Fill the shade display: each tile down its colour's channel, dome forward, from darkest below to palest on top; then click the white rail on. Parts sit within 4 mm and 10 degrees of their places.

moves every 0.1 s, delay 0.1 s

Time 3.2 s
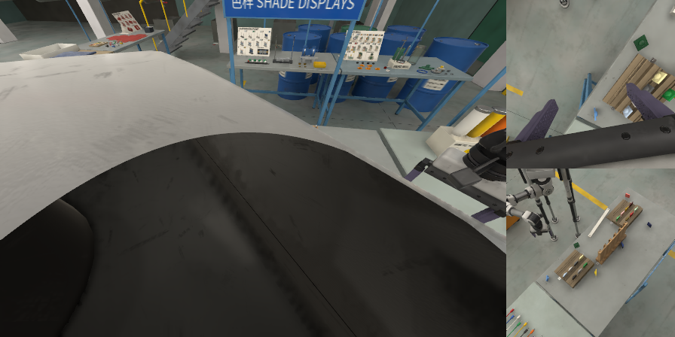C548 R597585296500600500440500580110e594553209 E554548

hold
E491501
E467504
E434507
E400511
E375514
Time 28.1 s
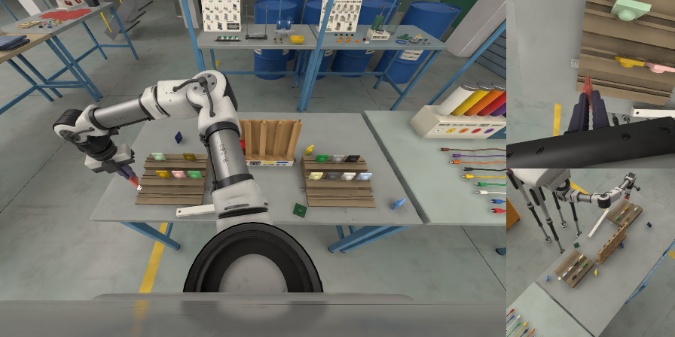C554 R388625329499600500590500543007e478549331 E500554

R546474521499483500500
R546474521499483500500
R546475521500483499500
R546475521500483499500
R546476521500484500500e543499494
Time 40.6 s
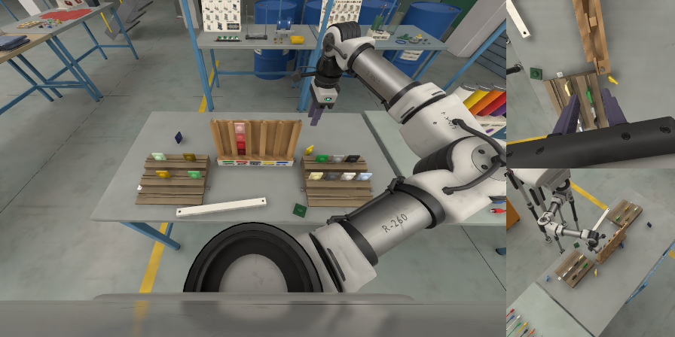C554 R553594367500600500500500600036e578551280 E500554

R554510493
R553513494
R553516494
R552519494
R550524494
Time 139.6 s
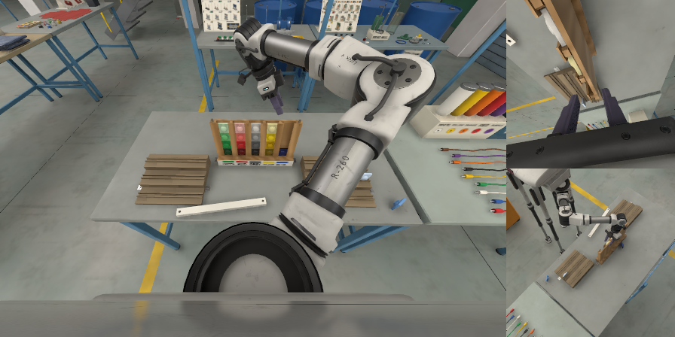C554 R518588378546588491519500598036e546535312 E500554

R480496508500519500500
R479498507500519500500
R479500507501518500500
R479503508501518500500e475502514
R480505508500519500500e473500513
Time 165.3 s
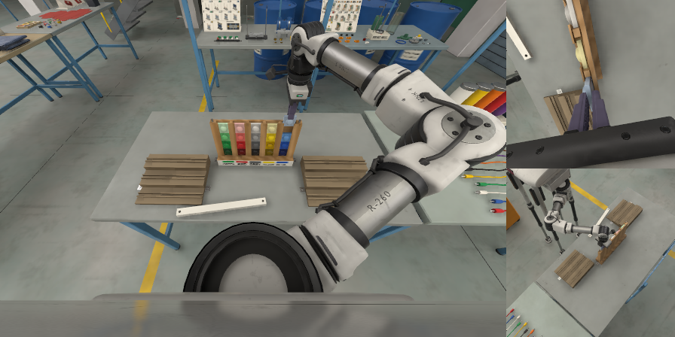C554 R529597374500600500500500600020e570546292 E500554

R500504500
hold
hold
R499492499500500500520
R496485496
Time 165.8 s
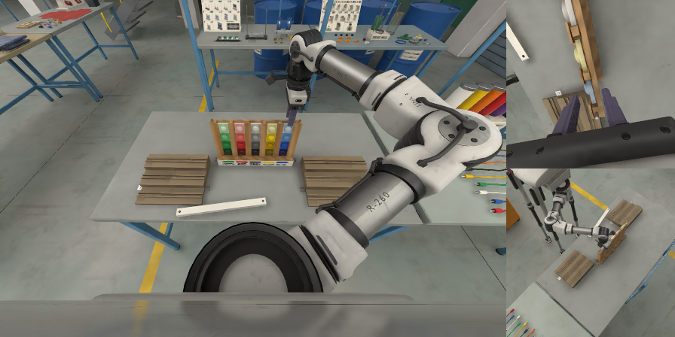C554 R529599374500600500501500600036e570546292 E500554

R485484486
R473489474500499500500
R466500467500498500500
R463511465500498500500
R462519465499498500500
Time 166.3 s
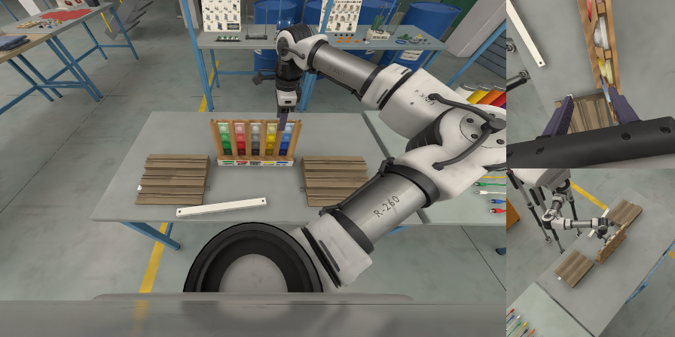C554 R515595360500600501498499600056e571542288 E500554

R463523465499497500500e501499498
R464525465500497501500
R465527466500498501500
R465529467499498501500
R465530468499497500500
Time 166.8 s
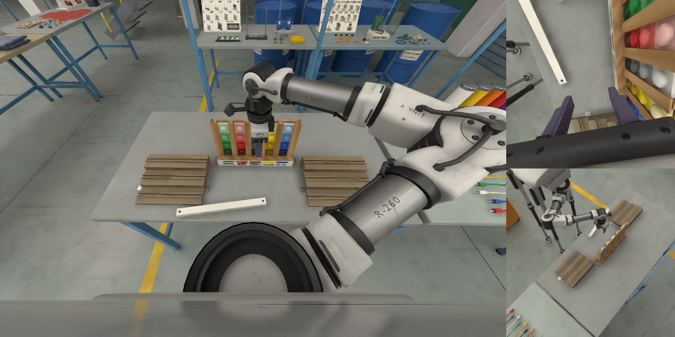C554 R496609342500600500494500600056e570543289 E500554

R466530468500497500500
R467531469500498500500
R468533469500498501500
R469534470500497501500
R469535471500497500500
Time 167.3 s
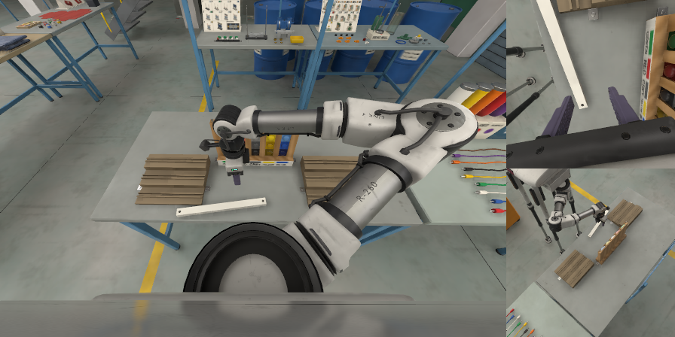C554 R480625326500600500490500599056e566546298 E500554

R470536472500498500500
R473537475500498501500
R479536479500498501500
R486529487
R493521493
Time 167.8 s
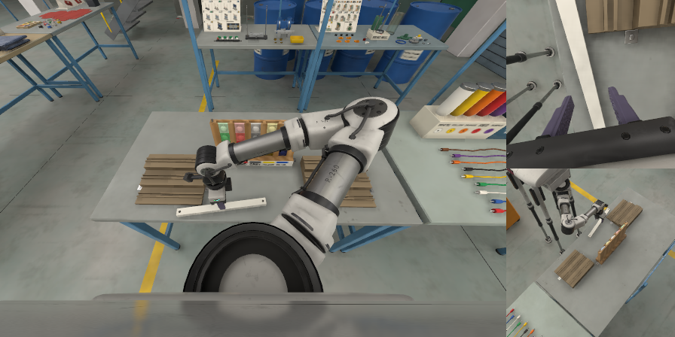C554 R467644313500600500486500599056e554554314 E500554

R498511498
hold
R500500500
hold
R500501500
R500505500
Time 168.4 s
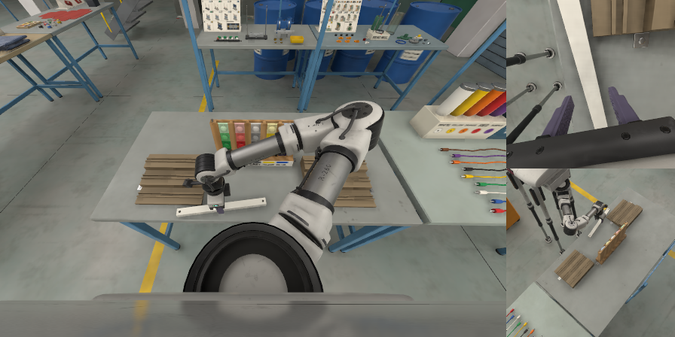C554 R466648312500600501486499599056e551558317 E500554

R500510501
R500514501
R501517501
R501517500
R500513500500500500460
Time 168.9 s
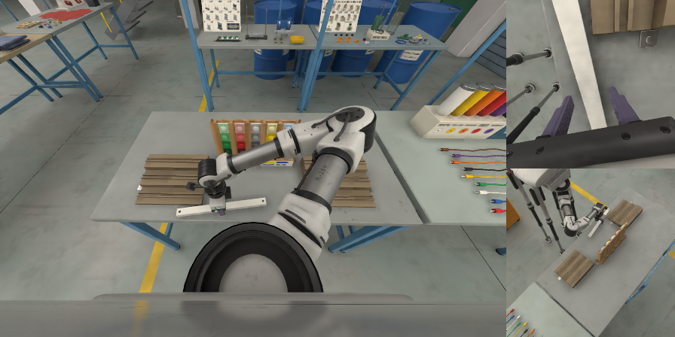C554 R466655312500600500486500599056e550562318 E500554

R499508500500500500460
R500504500500500500460
R500501500500500500460
R500500500500500500462
hold
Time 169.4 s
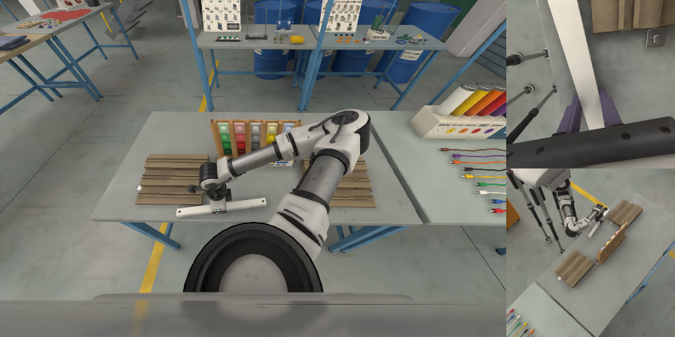C554 R466658312500600500486500599028e550564319 E500554

hold
R500492500
R501483502
R505471509
R509462516e514477484
R513458523500502500500
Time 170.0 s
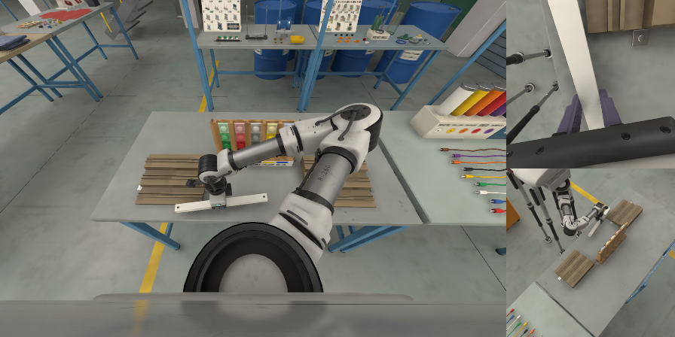C554 R467649315500600500486499599028e551559317 E500554

R516457528500503500500
R517457532500503500500
R518458534499503499500
R518460535500503499500
R519461535500503500500
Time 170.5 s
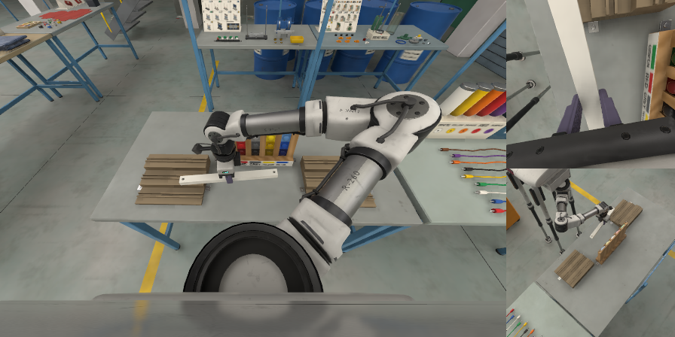C554 R477624333500600500491500600028e560545304 E500554

R519461536500503500500
R520462537500503500500e504501495
R520463538500503500500e504509500
R521465539500503500500e500504502
R521467540501503499500
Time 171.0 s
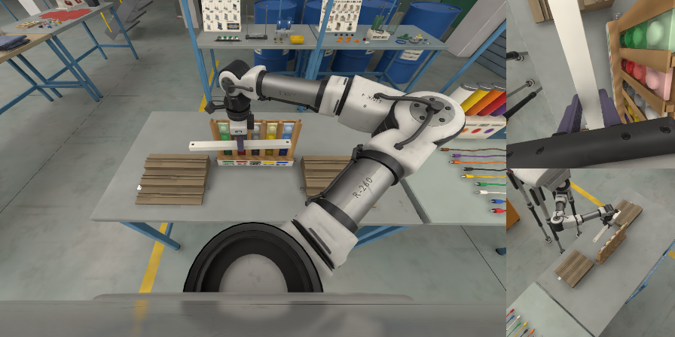C554 R486605351499600499496501600028e563545301 E500554

R521469540501503499500
R522474540
R521482539500502500500
R515497528
R507509514
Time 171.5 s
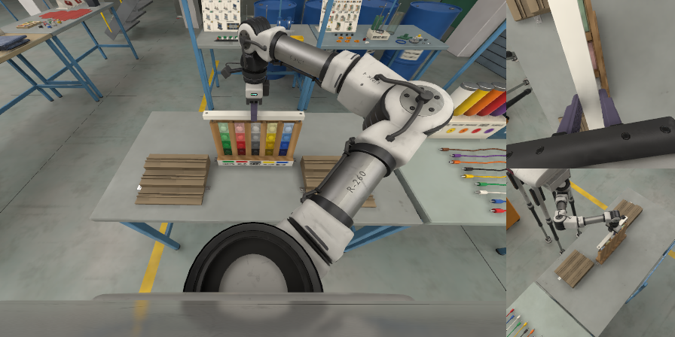C554 R498593373500600499501501600028e558543305 E500554

R503509505
R501504501
hold
hold
hold
R500501500
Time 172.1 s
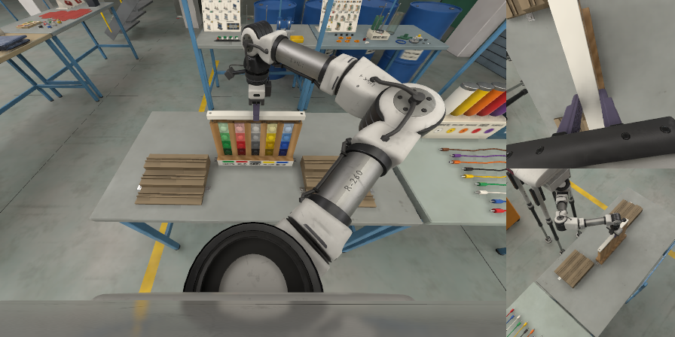C554 R498595374500600500501500600028e558544306 E500554

R500503500
R500505500
R500505500
R500505500
R500505500
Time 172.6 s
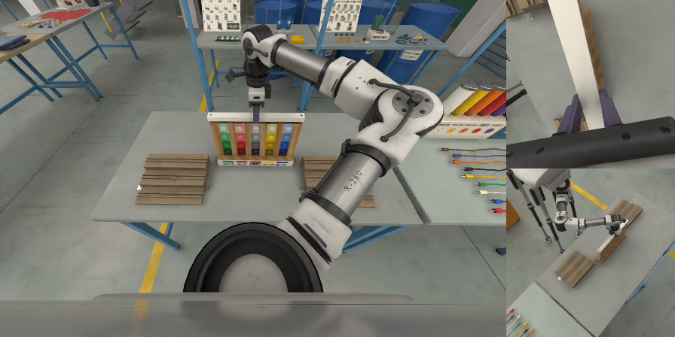C554 R498598374500600500501500600028e558545306 E500554

R500504500
R500504500
R500504500
R500505500
R500505500
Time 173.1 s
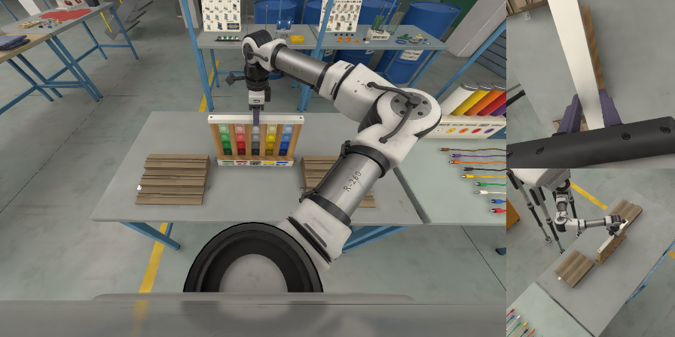C554 R498600374500600500501500600028e559546306 E500554

R500505500500500500500
R500505500
hold
hold
R500502500
R500500500
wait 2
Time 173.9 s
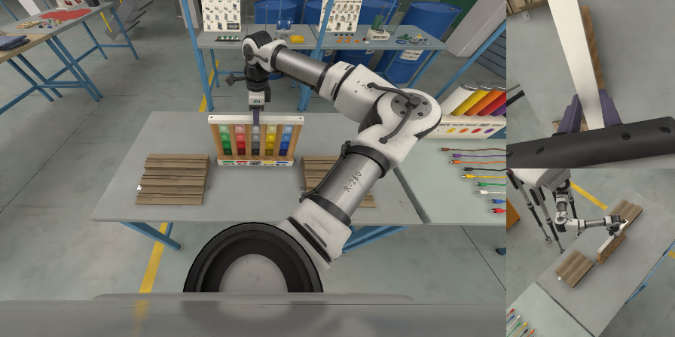C554 R498600374500600500501500600028e559546306 E500554

R500500500500500500529
hold
hold
hold
hold
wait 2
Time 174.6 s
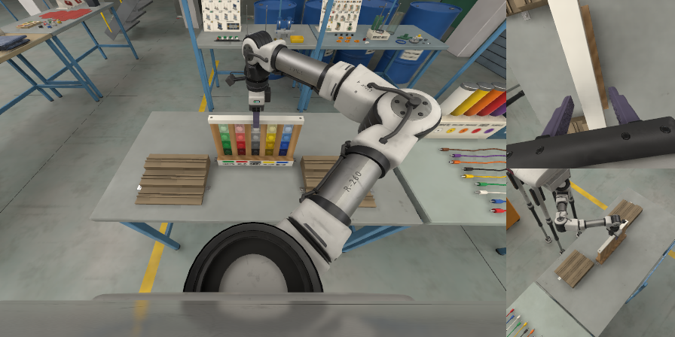C554 R498600374500600500501500600057e559546306 E500554

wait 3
R500494500
R500486500
R500475498
R499468495
R500464486
R499464478
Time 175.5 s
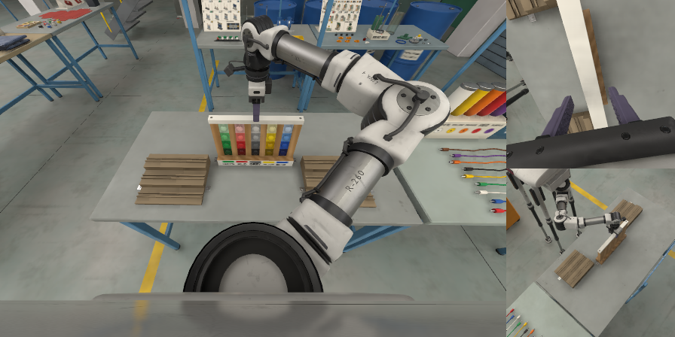C554 R498589373500600500501500600057e558540304 E500554

R499467473
R499471473
R500479479
R500487487
R500494494
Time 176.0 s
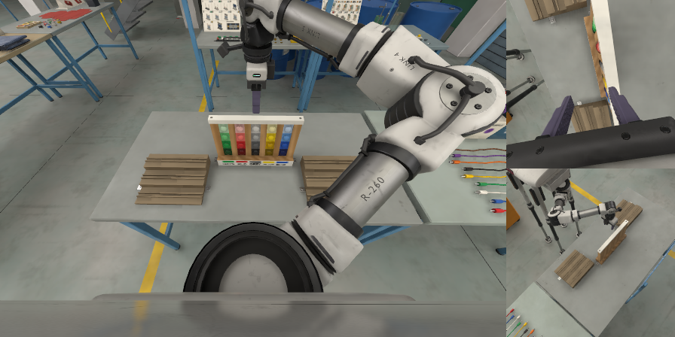C554 R498574361500600501501499600057e561534297 E500554

hold
R500500500
R500500500
hold
hold
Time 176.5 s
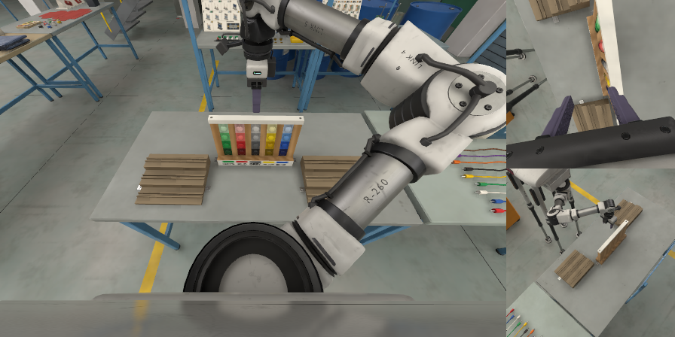C554 R498573359500600500501500600057e561533296 E500554

hold
hold
hold
hold
hold
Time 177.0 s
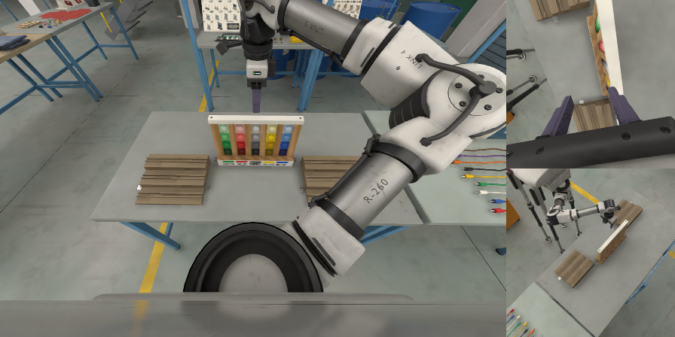C554 R498573359500600500501500600057e561533296 E500554

done
